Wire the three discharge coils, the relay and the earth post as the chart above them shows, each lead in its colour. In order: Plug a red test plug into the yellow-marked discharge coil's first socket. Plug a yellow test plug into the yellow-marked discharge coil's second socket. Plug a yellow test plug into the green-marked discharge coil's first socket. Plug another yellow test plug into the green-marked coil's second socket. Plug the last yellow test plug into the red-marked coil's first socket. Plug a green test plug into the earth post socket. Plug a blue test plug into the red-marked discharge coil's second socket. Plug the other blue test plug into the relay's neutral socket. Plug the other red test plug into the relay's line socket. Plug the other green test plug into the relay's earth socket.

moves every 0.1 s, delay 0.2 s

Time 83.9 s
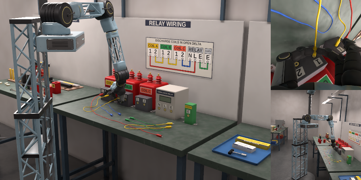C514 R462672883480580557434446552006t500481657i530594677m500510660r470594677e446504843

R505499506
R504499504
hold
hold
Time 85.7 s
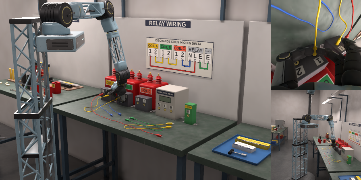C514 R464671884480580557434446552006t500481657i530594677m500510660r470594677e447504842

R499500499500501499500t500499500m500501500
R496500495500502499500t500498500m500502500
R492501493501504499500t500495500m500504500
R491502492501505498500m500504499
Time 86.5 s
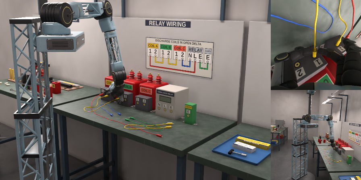C514 R461672882487579560437447557017t500477657i530602673m500517660r470602673e443504844

Ri500513490r500513490
Ri500510492r500508494
Rt500501500i500507494r500505496
hold
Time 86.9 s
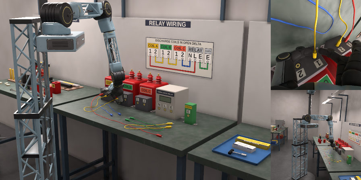C514 R461672882488579560437447557015t500479658i530620660m500517660r470622659e443504844

Ri500502498
R499500500r500501499
hold
hold
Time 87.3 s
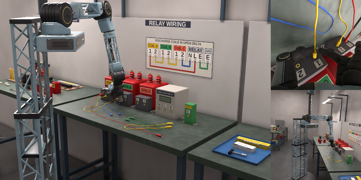C514 R461672882488579560437447557014t500480658i530624657m500517660r470624658e443504844

hold
R500499500t500504500m500496500
R501499501t500505500m500495500
Rt500505500m500495500
Rt500499500m500495500
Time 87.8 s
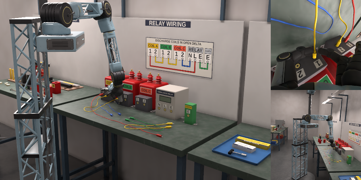C514 R460672882488579560437447557011t500481658i530624657m500516660r470623658e443504844

Rm500495500
Rt500499500m500499500
R501500501t500509495i500497503m500489492r500499500
R503500503t500518489i500495505m500477483r500496503
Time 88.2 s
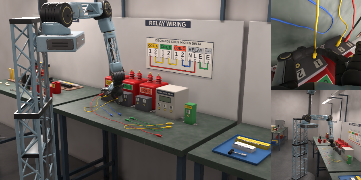C514 R461672882488579560437447557005t500482658i530624657m500510660r470623658e443504844

R504500504t500523485i500492506m500469475r500493506
R505499506i500492506m500468475r500494505
R507498507i500492506r500495504
R508498509t500521487i500492505r500495504
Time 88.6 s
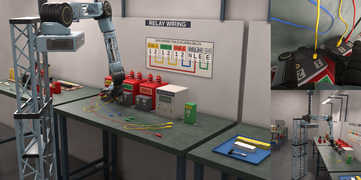C514 R461673882488579559437447557000t500485656i530616664m500509658r470615666e443505844

R510498511i500492505
R510498511i500492505r500497502
R510497511i500492505
R500500500500500500500i500492505
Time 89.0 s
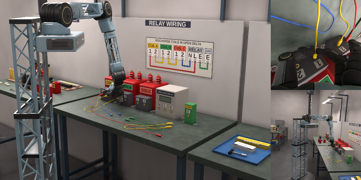C514 R462673883488579559437447557000t500486656i530607670m500509659r470608670e444505844

Ri500491504r500501499
hold
Ri500495502
hold
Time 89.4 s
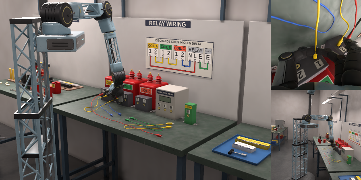C514 R461673883488579560437447557000t500486656i530597675m500509659r470605672e444505844

hold
R501500500
R500500499
hold
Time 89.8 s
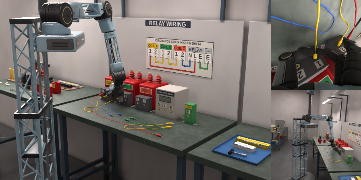C514 R461673883488579559437447557000t500486657i530594676m500509659r470603673e444505844

Rt500520487m500469477
Rt500517490i500496502m500473482r500502498
Rt500514492i500492503m500478486r500500499
Rt500511495i500494503m500482490
Rt500510495i500499500m500484491r500505497
Rt500512493i500504499m500480488r500508495
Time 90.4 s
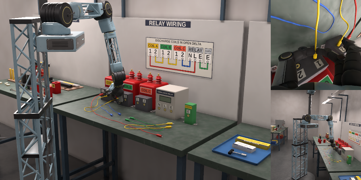C514 R461673883488579559437447557000t500486657i530589678m500509659r470599676e444505844

Rt500514492i500505498m500479486r500506497
Rt500508495i500511495m500486491r500506497
R501500501t500499498i500517491m500500497r500512492
Rt500492501i500528482m500511500r500516488
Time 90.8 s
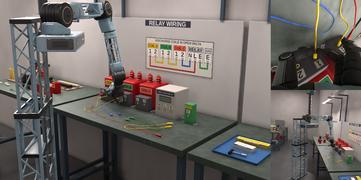C514 R461673883488580559437447557000t500486657i530592677m500509660r470602674e444505844

Rt500491502i500523485m500512501
R501499500t500491502i500516488m500512502r500511492
R500498498t500495500m500505501
R499493495t500499499m500501500r500505496
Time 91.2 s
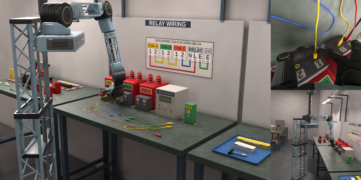C514 R462673883488580559437447557017t500479658i530621660m500519660r470614666e444505844

R500489491i500503497m500499500r500506494
R503482484499501499500
R508477474498502499500r500504496
R516474465498503498500r500503497e503473496
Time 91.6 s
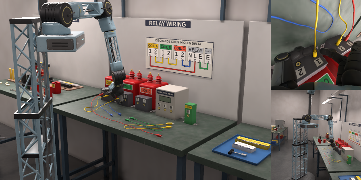C514 R462670880488580559437448557022t500476657i530622660m500522660r470621660e444500844

R523476457497505497500r500503497
R531481451496506496500
R536487449495507496500r500503497
R540492447495507496500r500503497e518494490
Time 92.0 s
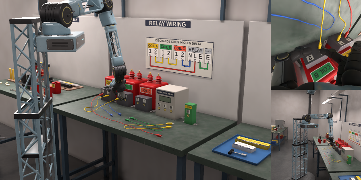C514 R468661868493582557438451562022t500476657i530622659m500522660r470619662e445492842

R539496447495507496500r500503497e517500491
R539499447495507495500r500503497e518503491
R540500447494507495500e519505490
R541500446494507496500r500505496e519505490
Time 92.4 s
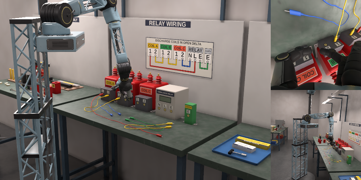C514 R485657844504586551443460572022t500476657i530622659m500522660r470617664e455489837

R540500446494508496500r500506495e518506490
R540500447494508496500r500506495e520506488
R539500448494508496500r500505496e521506487
R540499447494507496500r500505496e522506486
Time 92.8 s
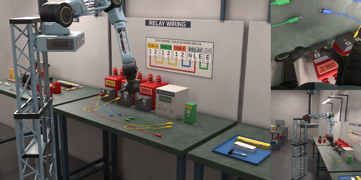C514 R502657821514589543449469580022t500476657i530622659m500522660r470619662e463492832

R540500446494507496500r500504496e522509485
R540501446493507496500e521508485
R539501447493508497500r500503497e521508484
R540502447494508497500r500503497e522510483
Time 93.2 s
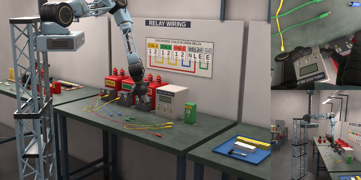C514 R519657799523591534456478587022t500476657i530622659m500522660r470622660e473495825

R538506448494508497500
R536511451494507497500
R532514457494506497500r500503497
R525516466495505498500
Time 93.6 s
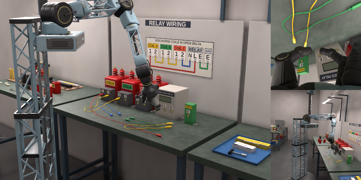C514 R535659778529593523465488593022t500476657i530622659m500522660r470620661e483500817

R518516477497503498500r500503497
R509514488498502499500r500503497
R504509495r500503497
R501504499r500507494e498508502
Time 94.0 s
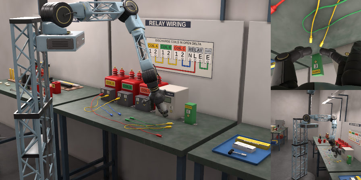C514 R545666765533593517470494595022t500476657i530622659m500522660r470619662e488508812

Re498504503
R499500500r500507493
Rr500503497
Rr500502498
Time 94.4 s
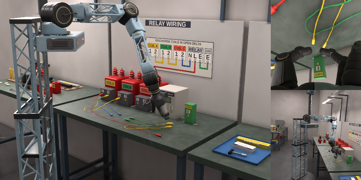C514 R545668764533593516470494595022t500476657i530622659m500522660r470623658e488509812

Rr500503498
R500501500r500504496
R502505500500501500500r500502498
R505512500500502500500
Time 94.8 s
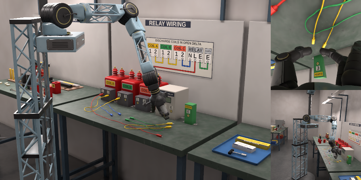C514 R545668764533593516470495595022t500476657i530622659m500522660r470623658e488509812

R508521499500504500500
R510529500500506500500
R509531500500505500500
R507527500
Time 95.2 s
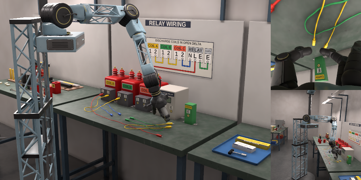C514 R547674764533593514474495597022t500476657i530622659m500522660r470625656e490515810

R503520500500501500500
R501514500
R501508500
R500505500
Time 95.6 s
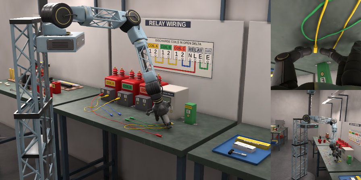C514 R550684764534593513478495597022t500476657i530622659m500522660r470625657e491522808

Rt500500501i500502498
Ri500502498
Rt500499502
Ri500503497
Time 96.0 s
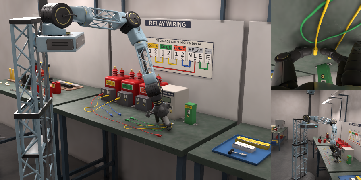C514 R550685764534593513478494597021t500477657i530623658m500522660r470625657e491523807

Rt500500502i500502498m500498500
R500504500t500504501m500495500
R500505500m500495500
Rm500495500
R499505501t500502501i500501499m500495500
Rm500495500
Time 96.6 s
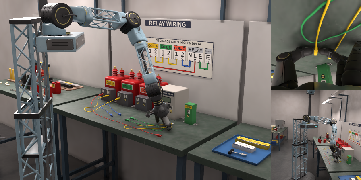C514 R550685764534593513478495597013t500480656i530624658m500517660r470625657e491523807

Rt500502502m500495500
Rt500501500m500494497r500499501
Rt500510495i500497502m500482488r500494505
Rt500517490i500494505m500472479r500493506
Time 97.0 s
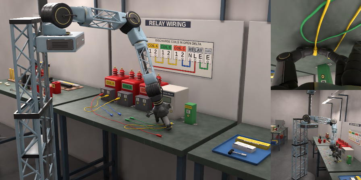C514 R550685764534593513478495597008t500481656i530624658m500513660r470625657e491523807

R499504501500500499500t500519489i500490508m500470477r500493506
Rt500520488i500489509m500468476r500492506
Ri500489509r500492506
Rt500521488i500489509m500467475r500492506
